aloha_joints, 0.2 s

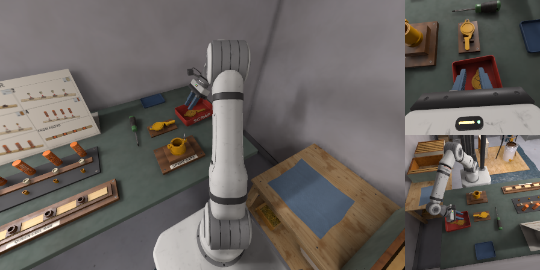R joints 29 36 83 33 83 51, 595 -154 79, 0 62 -78, 100 -1 -1, 30. Torso joints 390. Camera -7 107 562, 59 -33 -73, -49 -87 0
[0.498, 0.626, 1.453, 0.582, 1.442, 0.899, 0.27, 0.390]

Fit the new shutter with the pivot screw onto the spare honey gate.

[0.418, 0.551, 1.579, 0.601, 1.348, 0.926, 0.27, 0.390]
